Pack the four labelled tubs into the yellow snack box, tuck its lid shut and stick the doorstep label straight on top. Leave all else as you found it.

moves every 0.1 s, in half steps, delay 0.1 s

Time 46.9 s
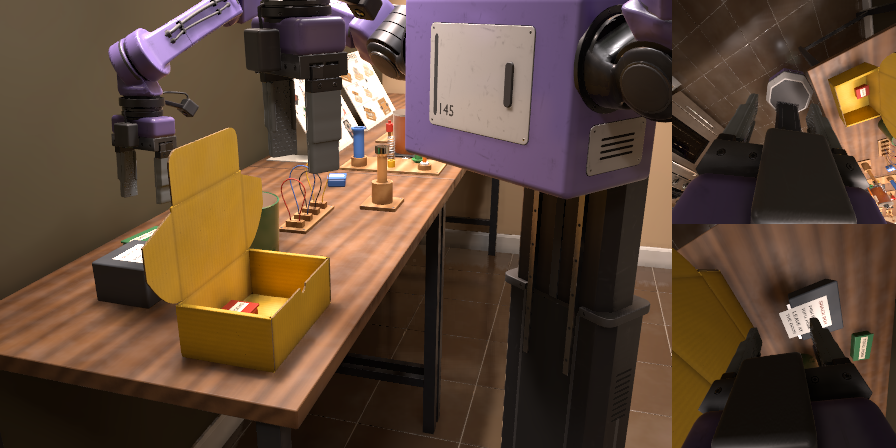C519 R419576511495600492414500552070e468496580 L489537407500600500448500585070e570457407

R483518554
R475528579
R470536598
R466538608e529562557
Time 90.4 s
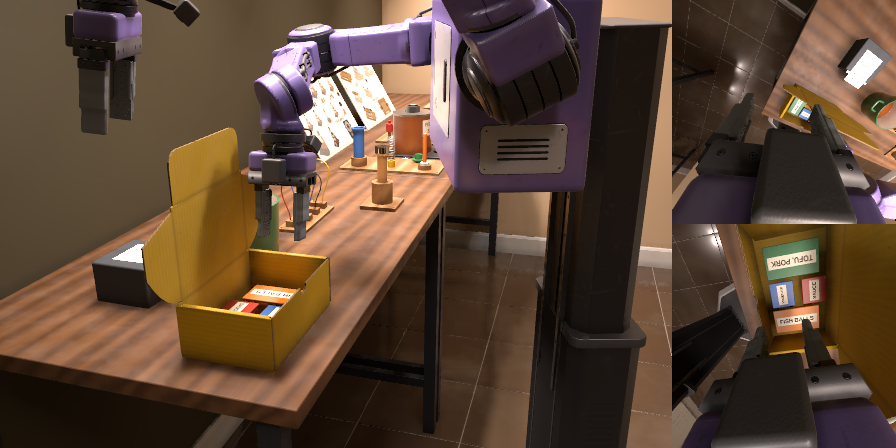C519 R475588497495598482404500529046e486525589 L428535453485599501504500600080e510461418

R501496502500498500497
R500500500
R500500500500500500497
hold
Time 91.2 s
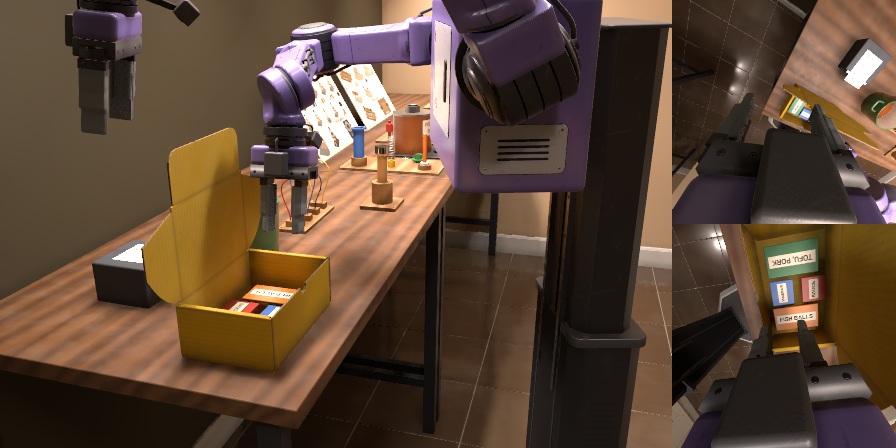C519 R475587498494598480404500528034e487525592 L428535453485599501504500600080e510461418

R500500500500500500497 B491500496
B477500490
B462501483
B451501478
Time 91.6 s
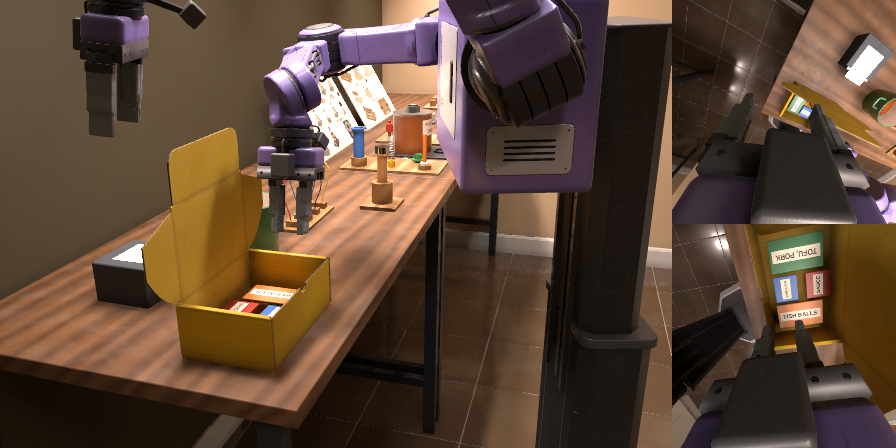C519 R482587500495598481405501531031e499525594 L434536456486599501506500600080e517461419

B445501476
L507496502 B446501477
B454501479
L491506499500500500500 B466501485
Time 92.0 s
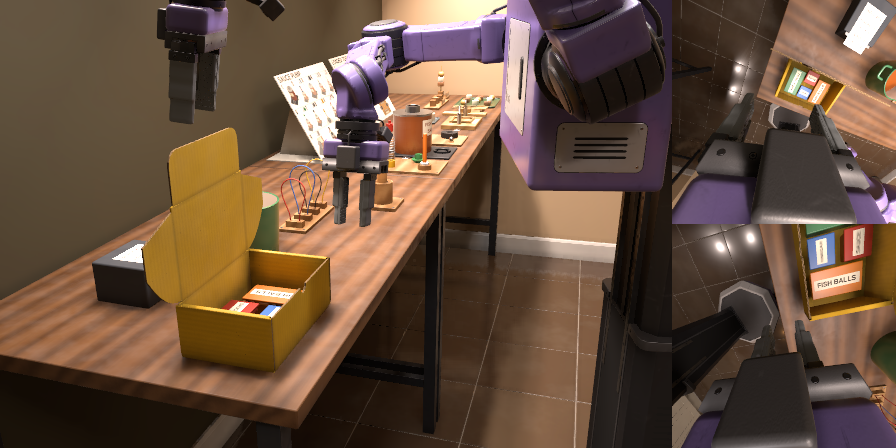C519 R505586504492598481407500537031e521525596 L455534463485599502512500599080e530461421

L488506498 B482500493
hold
hold
hold
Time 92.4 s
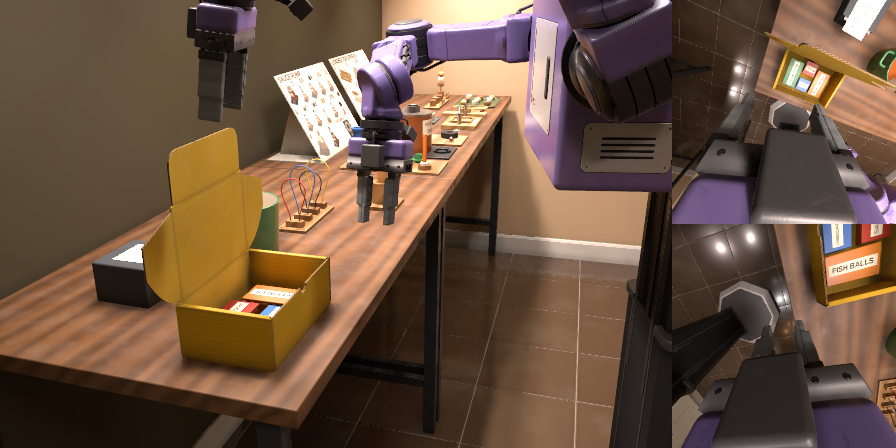C519 R512587505492598481408500539031e534525597 L460534465485599502514500599080e538461422

hold
hold
hold
hold
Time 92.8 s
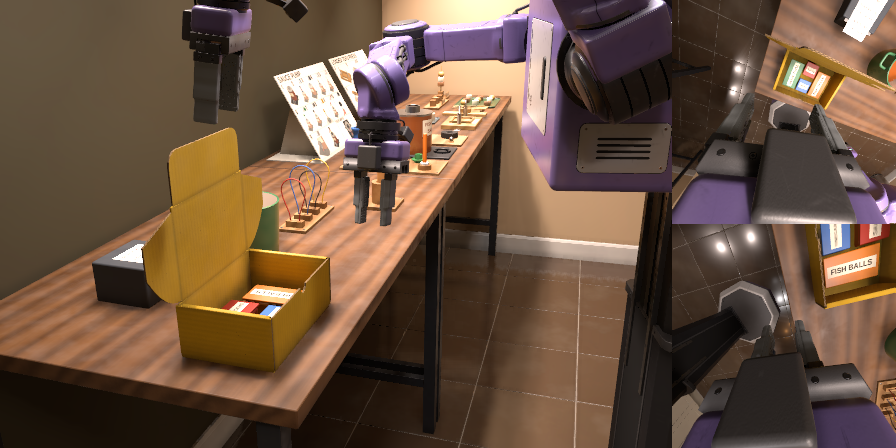C519 R511587505492598481408500539031e533525597 L460534465485599502514500599080e537461422

hold
hold
hold
hold
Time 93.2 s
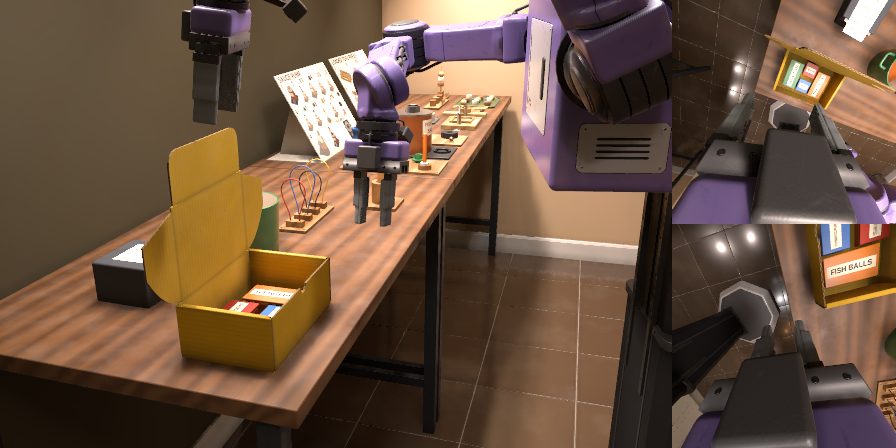C519 R511587505493598481408500539031e533525597 L459535465485599502514500599080e537461422

R491494510498500501500 L499502498500506500497
R477488522496500501500 L493508498501512502500
R452476543491498504500 L485516495503524501496
R436464560487496505500e542504557 L481520495503534503490
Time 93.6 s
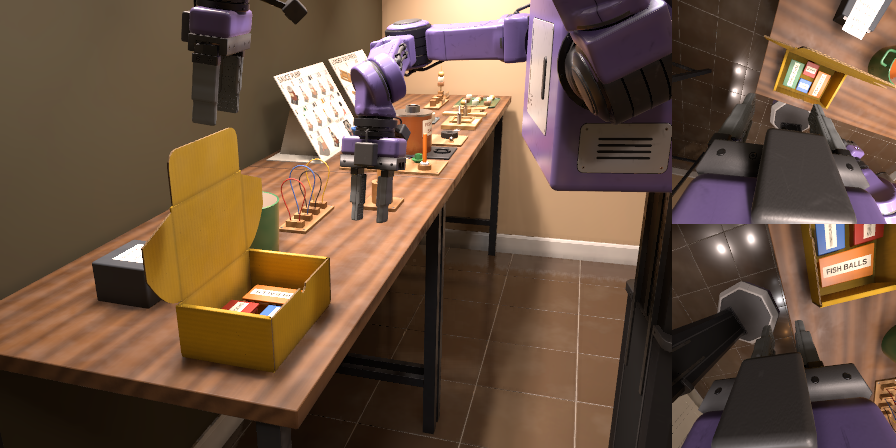C519 R507585508492597479408500538031e536524600 L458536465485599504521500598073e536462420

R420454575483496507500e550506562 L478524494505542502500
R414452581483496507500e548502556 L476526494506544504494
R409450586483496507500e545502549 L476530493506546504500
R408450584482498509500 L475530491506546504495
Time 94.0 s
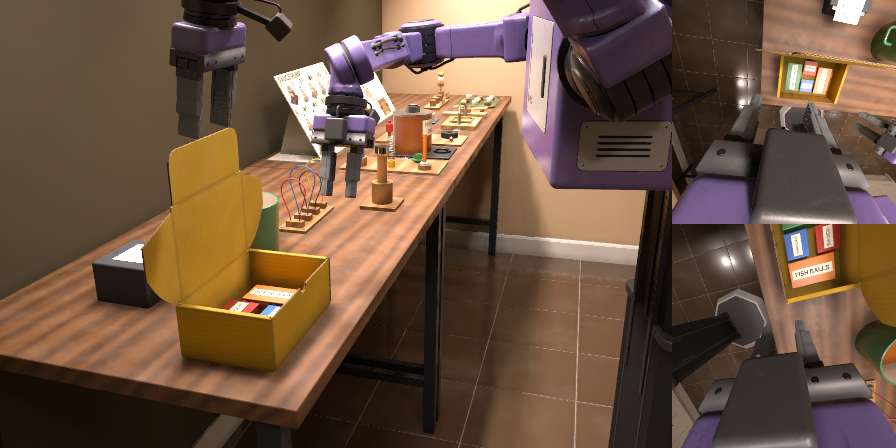C519 R495578520489595470407501536031e542525608 L455540464485598510542497591061e533465416

R405452585482498509500 L474528489504548505500
R403460581484498508500 L477528490504548505494
R398476575483496507500e506510504 L476528493504548505500
R400494563483496507500e495520493 L477528492505546502495
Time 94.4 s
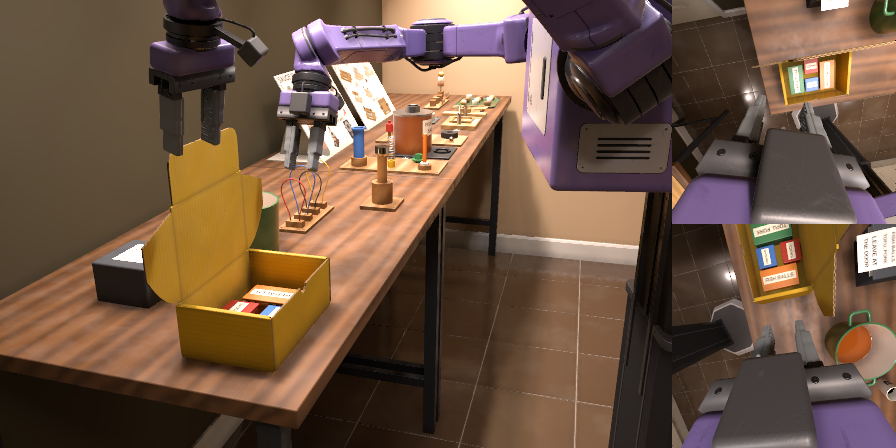C519 R479570535485591460406500534031e548525614 L450545462486598517566497575050e528473411

R418508548487498505500e489522487 L475528491505546502500
R441512530491498506500e489516487 L475528491505546502494
R467508515e495510493 L477528490506548504500
L479528491506548504494
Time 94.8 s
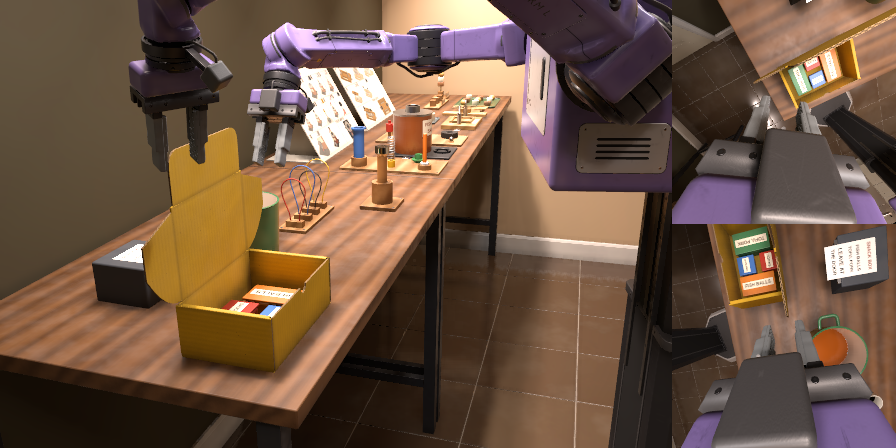C519 R465571543483587453405500533031e546528612 L446550461491597523585495553039e524480408

L479528491506548504500
L477528492506546504497
L477528490504546505500
R500500500 L477528490504546505500
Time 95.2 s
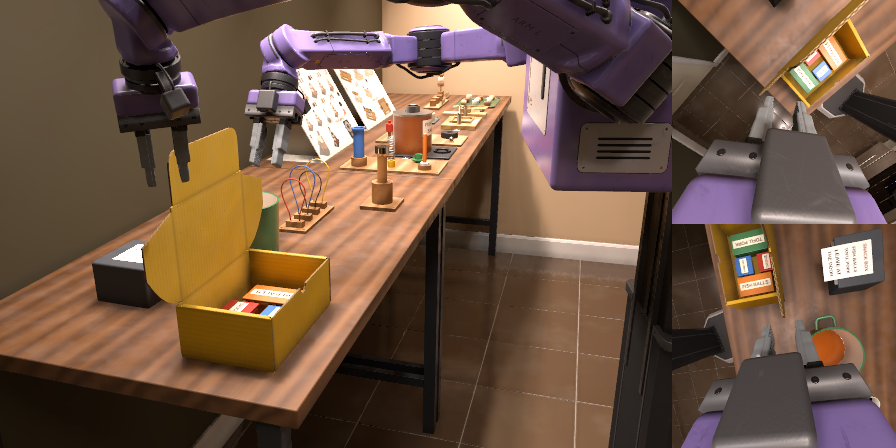C519 R464571543483587453405499533031e546528612 L442554459496596528596496527030e519488407

L478528489504548505500
L478528489506548504500
L478528489506546504500
L477528490506546504500
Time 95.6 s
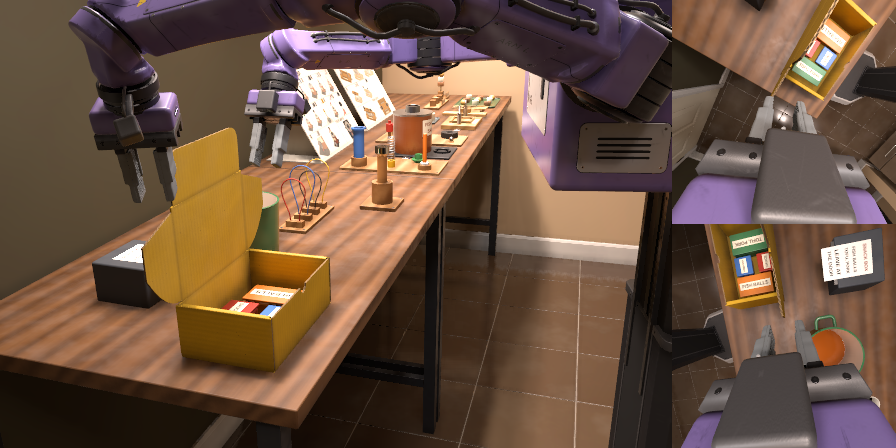C519 R464571543483587453405499533031e546528612 L438559457503595531600498498030e515495409

L477528490505544502500
L479526491503542503500
L484520493503534503500
L490512496503524503500
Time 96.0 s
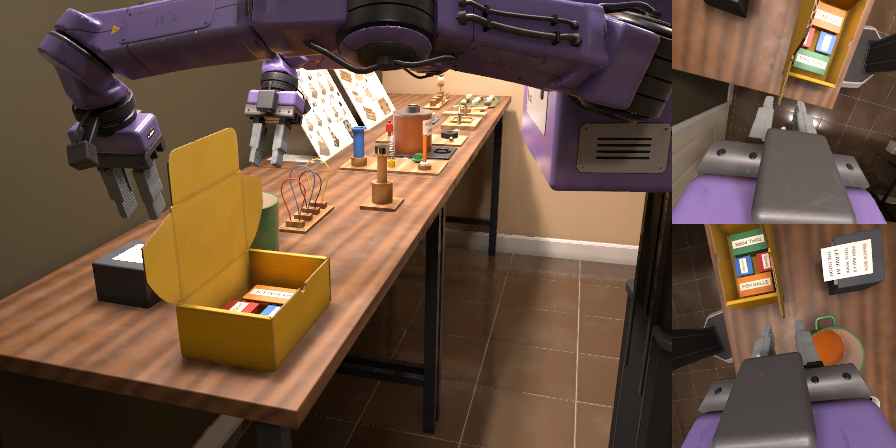C519 R464571543483587453405499533031e546528612 L434564456510594532596500472030e510503415

L497506497501514502500
L499502498
L500500500
hold
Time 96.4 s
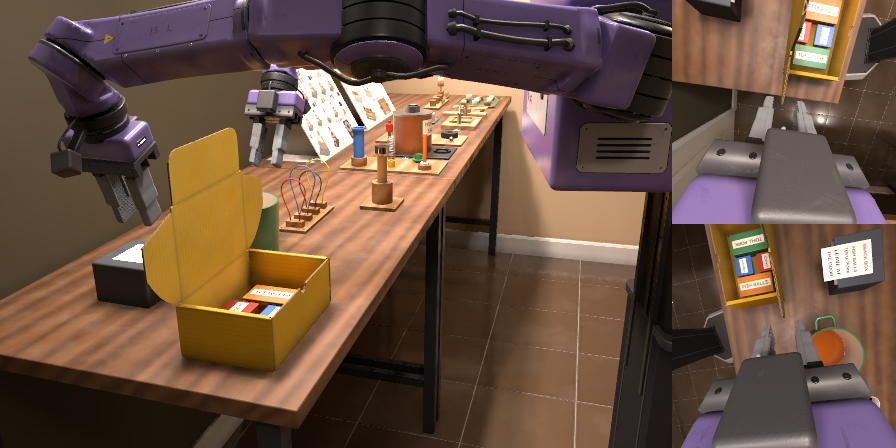C519 R464571543483587453405499533031e546528612 L433565455512594532593501463030e508506419

hold
hold
Le499516492
Le499526487
Le499532486
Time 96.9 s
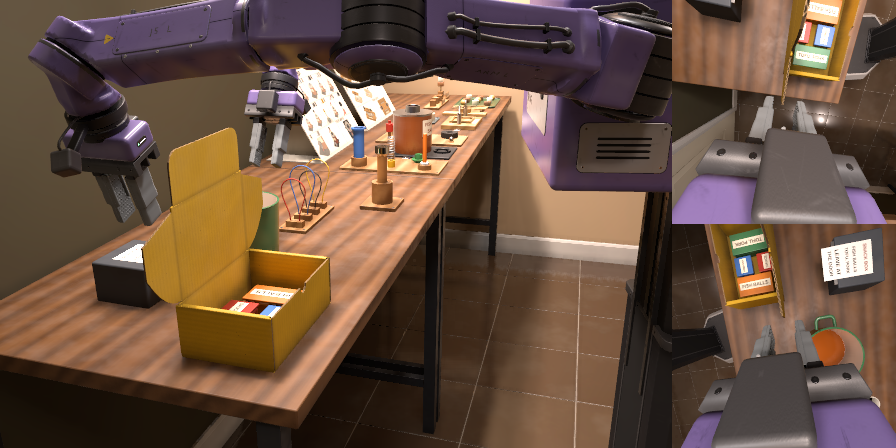C519 R464571543483587453405499533031e546528612 L433565456512594532593501463030e508508418

Le501532487
Le497530493
Le498530494
Le497530497
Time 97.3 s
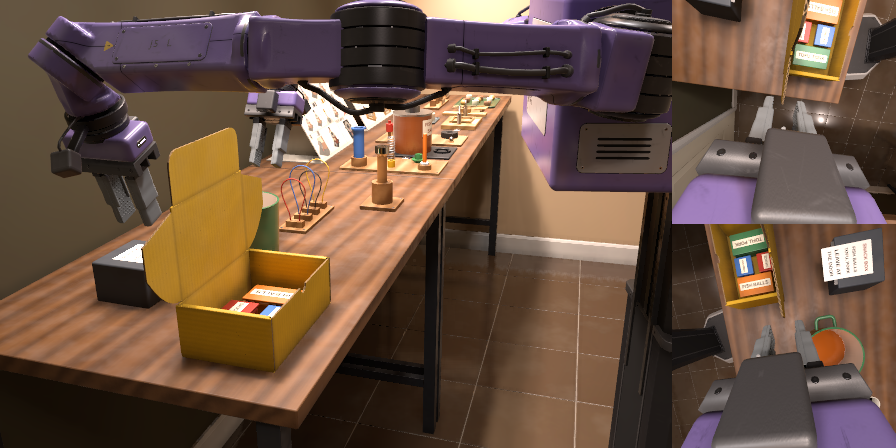C519 R464571543483587453405499533031e546528612 L433565455511594532593501463030e508512416

Le500532496
hold
hold
L500500500
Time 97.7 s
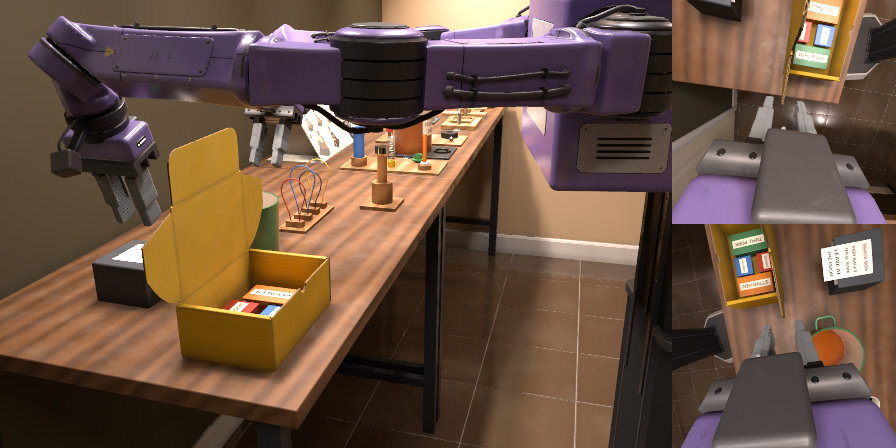C519 R464571543483587453405499533031e546528612 L433565455511594532593501464030e508517415

hold
hold
hold
Re499516496
Re500532494
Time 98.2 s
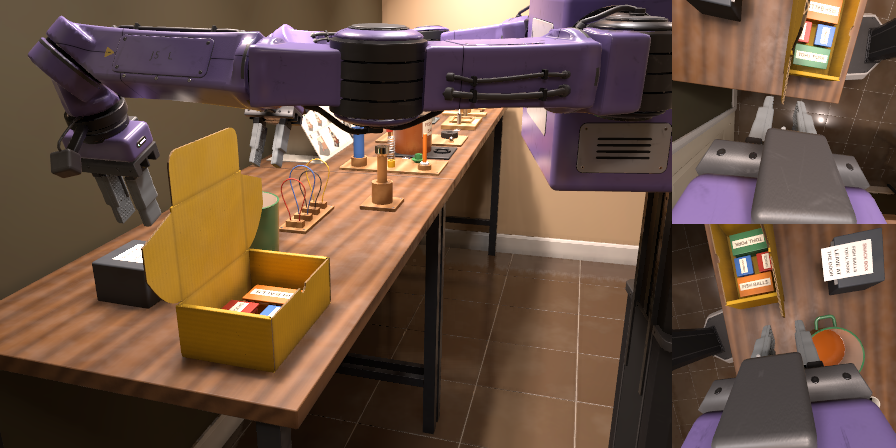C519 R464571543483587453405499533031e546529612 L433565455511594532593501464030e508517416

Re500548489
R500500500e501552487
Re500554483
Re499550481
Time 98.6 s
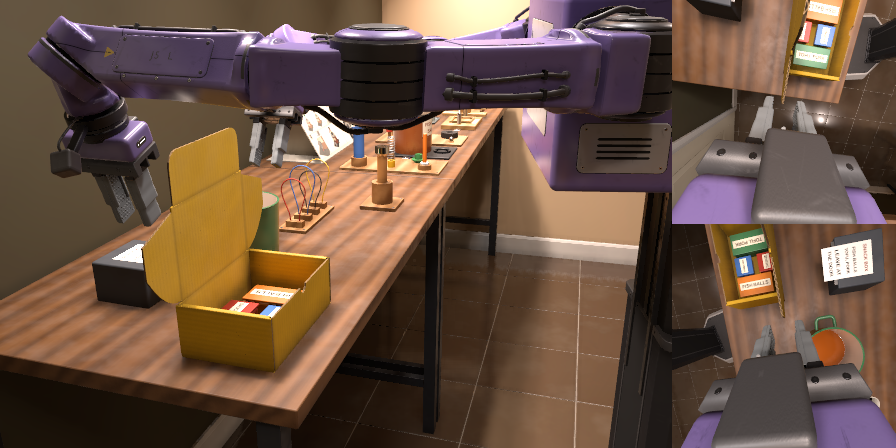C519 R464571543483587453405499532031e546537610 L433565455511594532593501464030e508517416

hold
hold
hold
hold
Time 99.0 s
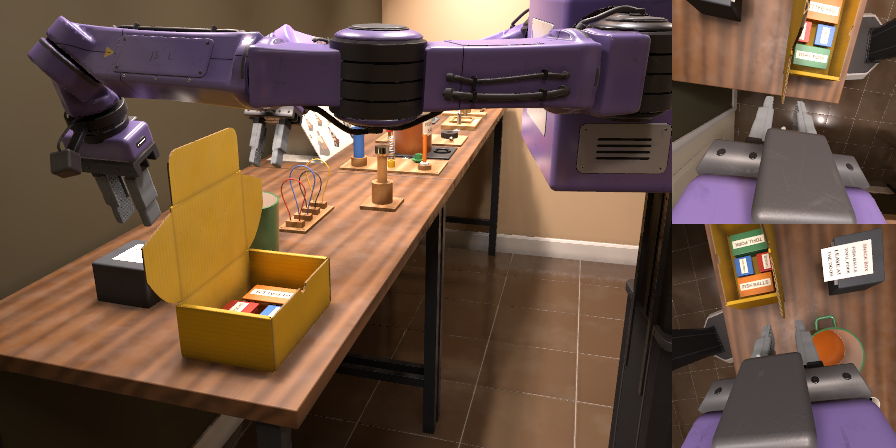C519 R464571543483587453405499533031e546541608 L433565455511594532593501464030e508517416

R500510496 L501510504500502500500
R497522488500498500495 L503524507500504500495
R494540479 L506544515500504500500
R489552472500496500495e490526476 L508556520500504500495
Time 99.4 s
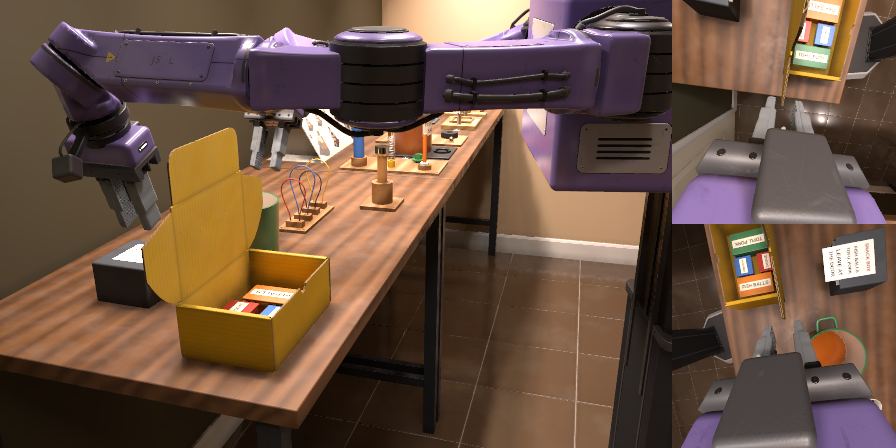C519 R464573542483587453405499532026e546542608 L434568456512594532593501462025e508518416

R489556468e489530472 L508560520
R491552471500498500495 L507556519500502500495
R493538477 L506544515
R496526484500500500495 L506530510500500500495
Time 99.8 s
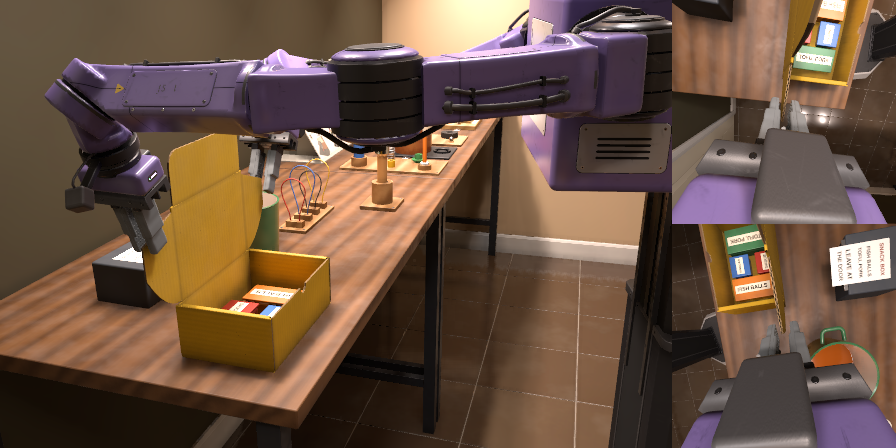C519 R462583536484587453405499530018e544547603 L435579460513594532592501461015e508523416

R499514492
R501506497500502500496 L501506502500500500497
L500502500
R500500500500500500497 L500502500500500500497
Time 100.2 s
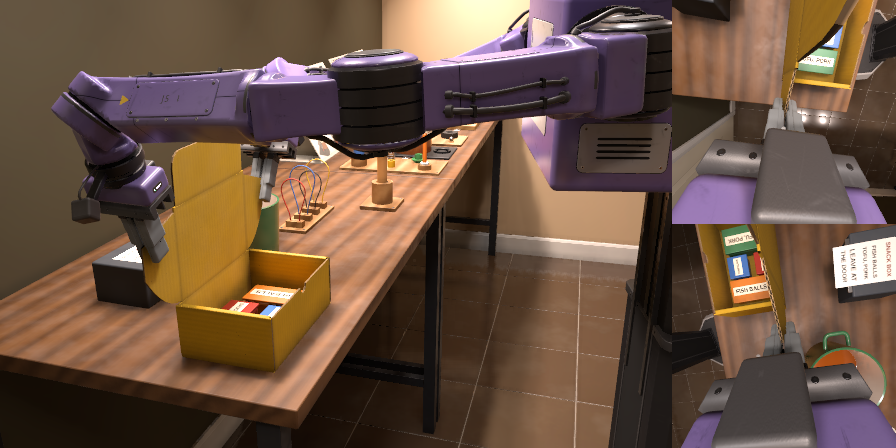C519 R462585535484587453405499531008e544547602 L435580460513594532592501461007e508523416

hold
hold
R502500499500504500500 L502502499500496500500
R504500499500510500500 L504502499500490500500
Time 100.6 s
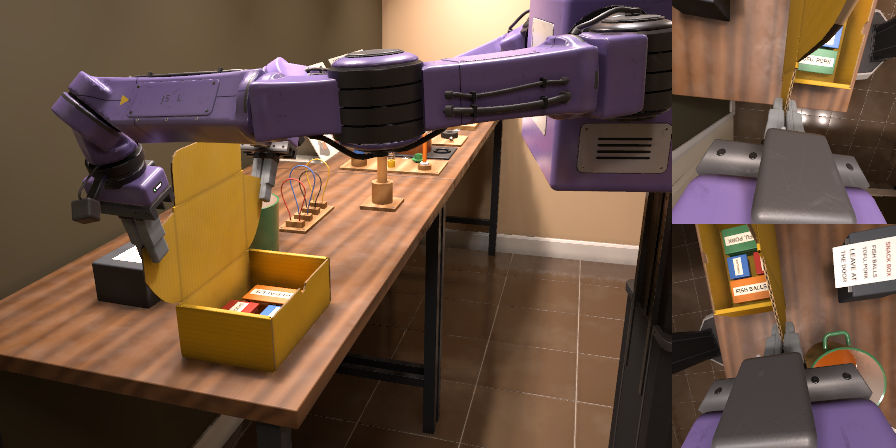C519 R462585535484587453405499531006e544547602 L435580460512594532592501461006e508523416

R507500497500518500500 L507502497500478500500
R513500495499526498500 L512502497500468500500
R516500492499532498500e517506517 L516502496499462498500e521500451
R518500491499536498500e517506515 L518502497501458497500
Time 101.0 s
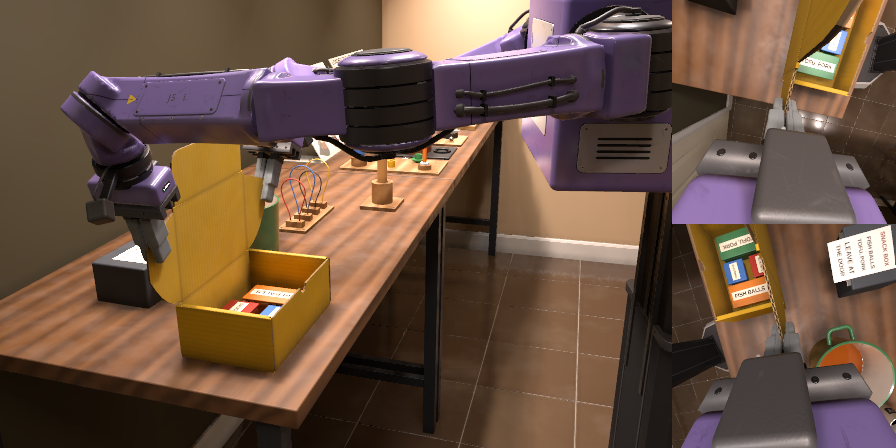C519 R463585535479587455409499542006e545547604 L437580460508594533597501474006e509523411

R517500489500538500500e517504515 L516500498501456497500
R518500486500540500500e513500512 L517500500500456500500
R517500484500542500500e510500509 L518500502500456500500
R519498482500542500500 L518500502500456500500
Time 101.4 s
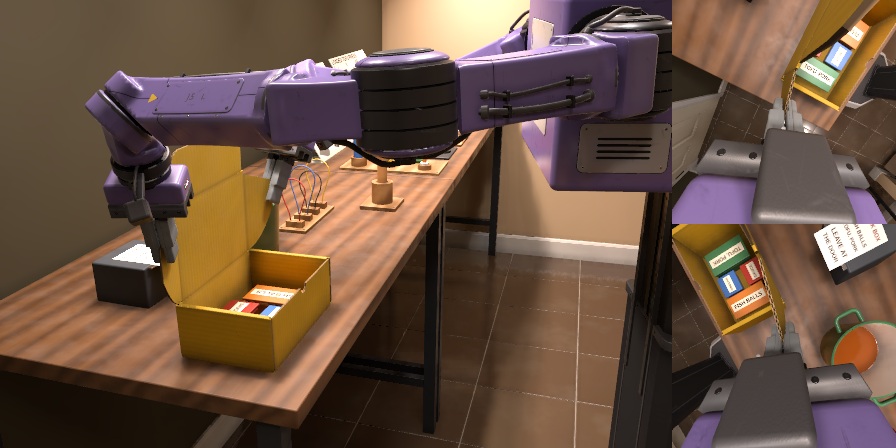C519 R466585533469587461421500562006e548548607 L439580460500594534600501499006e513522403

R516498481500544500500 L519500503499456498500
R515498479500544500500 L519500503499456498500
R513498480500544500500 L517500506500456500500
R513498478500542500500e488506485 L518500508500456500500
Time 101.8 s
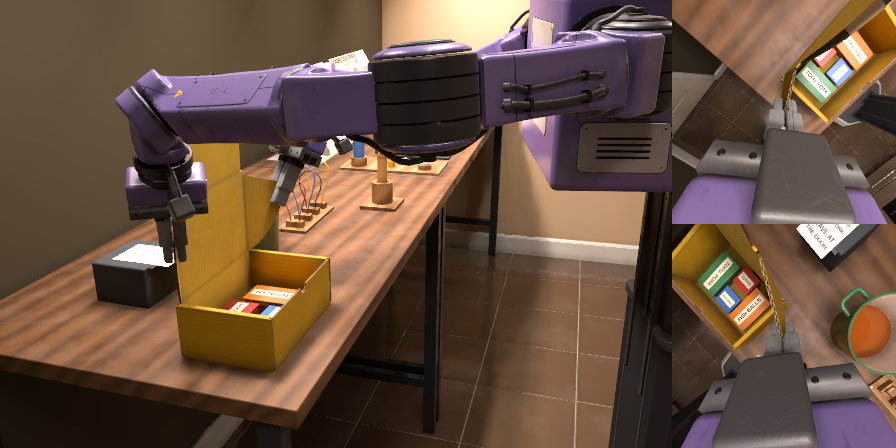C519 R469585530460587470440500580006e549547607 L442580460491594533597500526006e517520396

R513498478500542500500e486508480 L518500508500458500500
R512500476500544500500e482510475 L519500510502458499500e513494484
R509500475501544502500e478506472 L519502510503458501500e511494485
R509500475501544504500e474506467 L517502510501456502500e510494487
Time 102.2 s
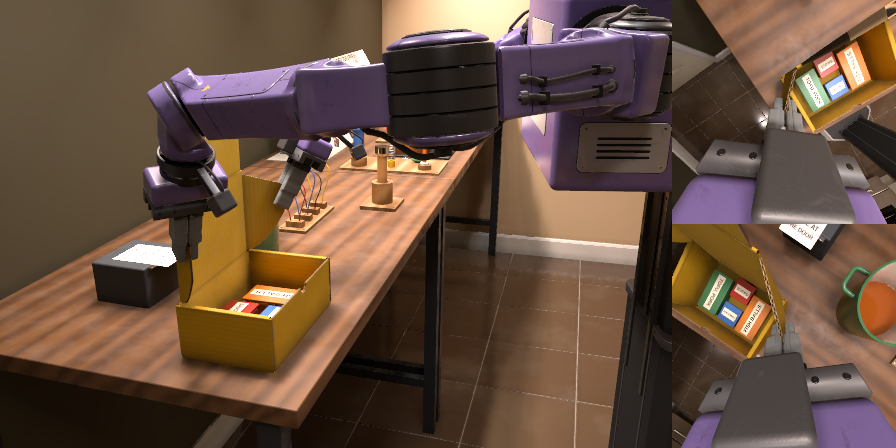C519 R471585527453587482463500593006e547548605 L445580461482594530586501550006e520518392

R507500474501544504500e472506462 L517502510501458502500
R507500474500544504500e473508459 L518502512501458504500
R505500474500544506500e473508455 L516502513503458503500
R505502474500542506500e473508453 L516504513504458505500
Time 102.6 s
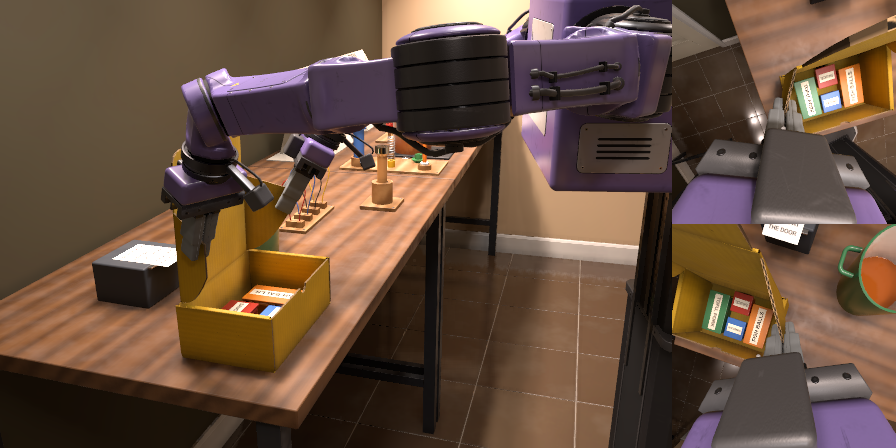C519 R473585522448585495489499599006e542550599 L448581463473593525570502571006e522517390

R503502475501542508500e473508448 L516504513504458505500
R502504473501542508500e474510446 L516504513505458507500
R502506473503542512500e477512442 L518506512508458510500
R503508475502540516500e482516443 L518508512509460512500
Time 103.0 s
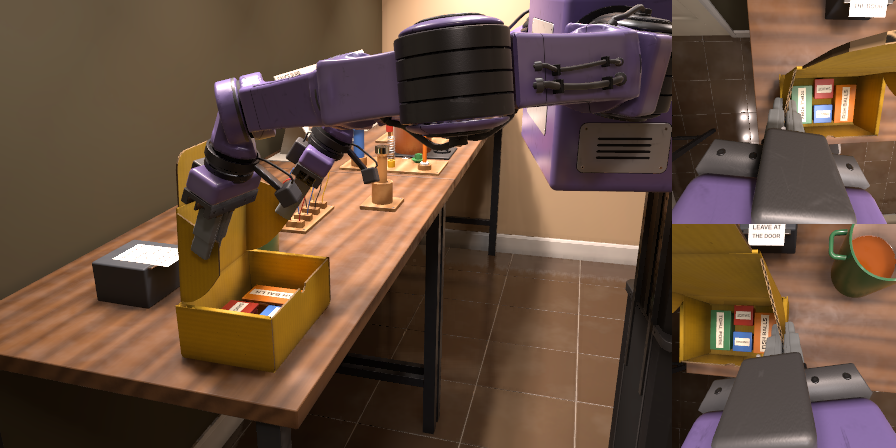C519 R474586518445583509515499599006e538551591 L451581465464591519549502587006e522515390

R506512476503536523500 L521512509511464517500
R509516479504530526500 L524516506511470523500
R513522484507520534500 L524522501514482531500
R517528489511510539500 L526526496515492537500
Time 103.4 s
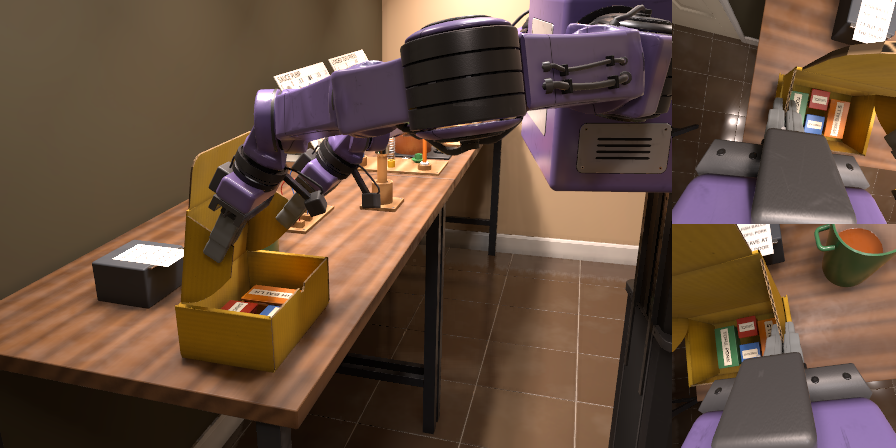C519 R474588514438575523535501594006e535554582 L455583466449585516529500596006e524516388

R519532493514500540500 L527530492514500540500
R517532495515496539500 L524532490511504539500
R516532498515494537500 L522534489510506537500
R514530499516494535500e510520494 L520532490507506534500
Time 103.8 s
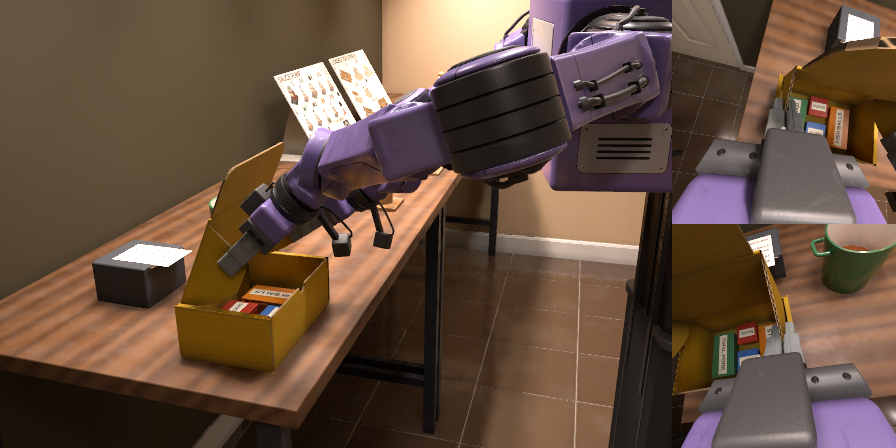C519 R477594513422555529536502593006e536557579 L459588465430568522529498596006e530521382

R511524500513494527500 L514528492507506528500
R506516500509496518500 L511520496503506518505
R504508500 L505512496500504511500
R503504501501498504500
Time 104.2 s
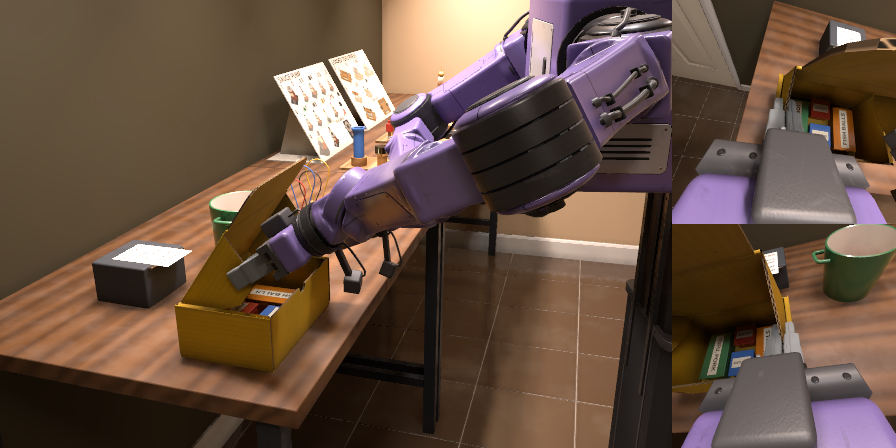C519 R479598513413539530533500594006e537560578 L461591464421555528533499594002e535527378

L499506498498500501505
R500500500
hold
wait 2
L497504499497500499514
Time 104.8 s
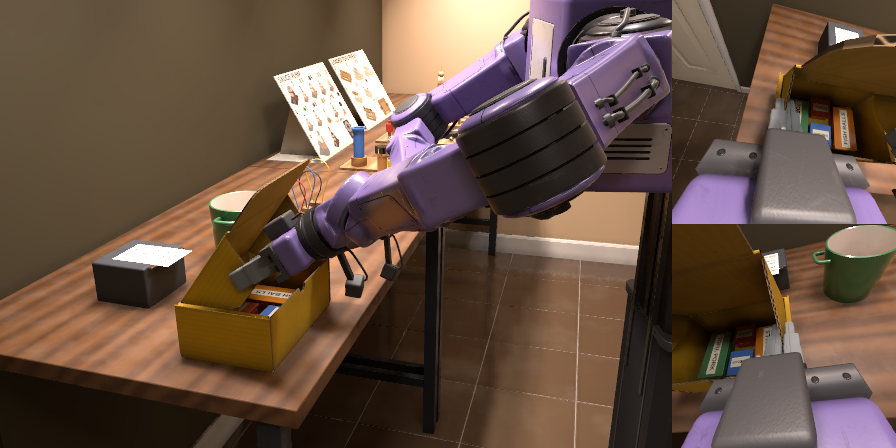C519 R479598513413539530532500595006e537560578 L461592464421554528533499594002e535528378

hold
hold
hold
L509494494
